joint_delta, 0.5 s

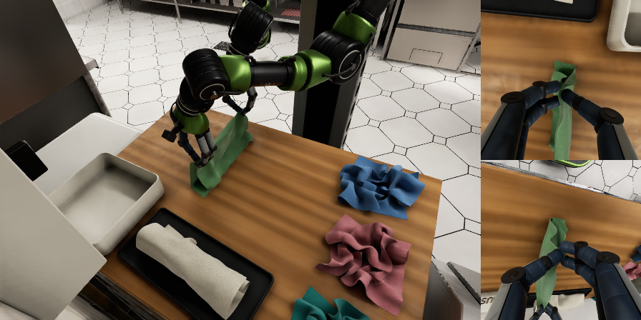R joints -27 -15 136 -34 -107 -87, 387 -115 98, 25 25 -93, -30 94 17, 0, tips 0 -5 142, 12 7 144, -12 6 144. L joints -30 33 75 28 -87 118, 605 -112 99, 12 9 -99, -5 -99 -10, 0, tips 0 9 143, 12 -8 145, -12 -6 144. Torso joints 686. Base. Camera 960 251 600, -57 -39 -72, -50 87 -7

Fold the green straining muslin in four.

R638489428564533460500t500518489i500486493m500486493 L450565295506613450500t500479488i500516493m500515493 B500500500
